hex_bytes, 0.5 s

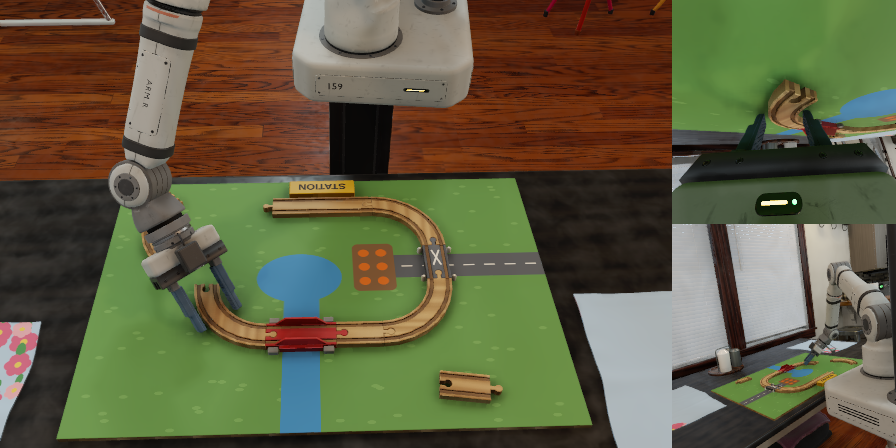R -178 802 559, 46 71 -54, 75 0 66, 52. Camera 828, 0 74 68, 100 0 0

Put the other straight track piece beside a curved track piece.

53F92680D7327F6735759
